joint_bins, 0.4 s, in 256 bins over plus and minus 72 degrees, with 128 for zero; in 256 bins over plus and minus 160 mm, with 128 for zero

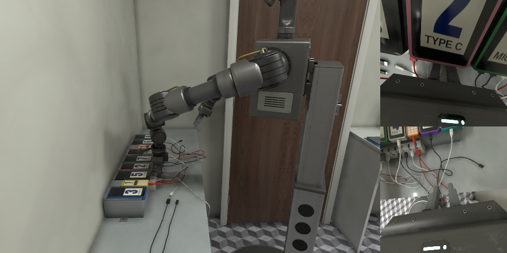R joints 60 49 -80 117 -56 -38 -71, 508 -226 984, 44 25 -86, 50 -87 0, 22. L joints 69 11 -108 62 -61 -9 -14, 547 146 838, 0 0 -100, 41 -91 0, 15. Torso joints 896. Base. Camera -43 1133 1502, 37 -86 -34, -92 -40 0

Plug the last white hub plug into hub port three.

128 128 128 128 128 128 128 51 128 128 128 128 128 128 128 0 128 128 128 128
